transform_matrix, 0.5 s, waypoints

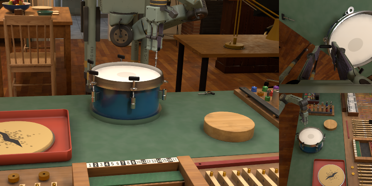R 611 62 238, 0 0 -100, 63 -78 0, 35. Base. Camera 2031 -313 554, -92 21 -33, 20 98 4
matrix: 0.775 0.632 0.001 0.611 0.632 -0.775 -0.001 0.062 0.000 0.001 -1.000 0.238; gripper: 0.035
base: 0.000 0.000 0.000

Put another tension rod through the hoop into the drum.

matrix: 0.775 0.632 0.000 0.611 0.632 -0.775 0.000 0.062 0.000 0.000 -1.000 0.224; gripper: 0.032
